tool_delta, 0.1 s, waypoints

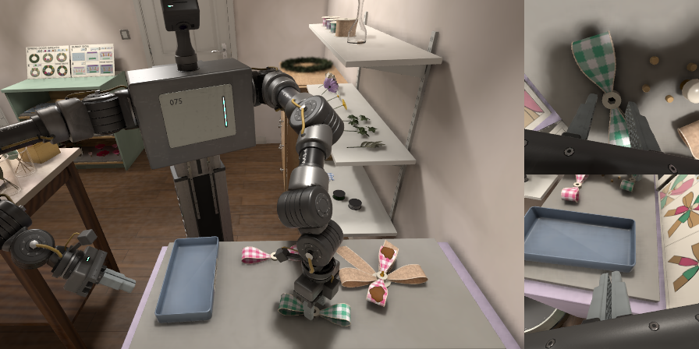R -333 581 465, 76 64 6, 28 -25 -93, 3. L 97 643 441, 0 100 0, 67 0 74, 39. Base. Camera 688, -2 53 85, 100 4 0

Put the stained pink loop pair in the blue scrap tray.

R501500501500500500503 L499514460500500500500 B500500500
